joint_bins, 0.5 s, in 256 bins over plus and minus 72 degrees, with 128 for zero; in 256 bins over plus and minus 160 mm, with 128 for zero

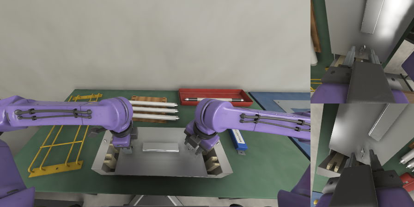R joints 110 60 90 142 -33 -113 -10, 304 -154 62, 0 0 -100, 77 64 0, 43. L joints 116 48 84 136 -36 -105 31, 311 107 61, 0 0 -100, -100 -1 0, 43. Torso joints 625. Base. Head 0 46. Camera 131 0 489, 70 0 -72, 0 -100 0

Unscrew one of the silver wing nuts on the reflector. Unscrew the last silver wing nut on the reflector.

146 127 110 128 127 139 224 116 105 127 148 128 129 110 36 116 129 128 128 128 128 128
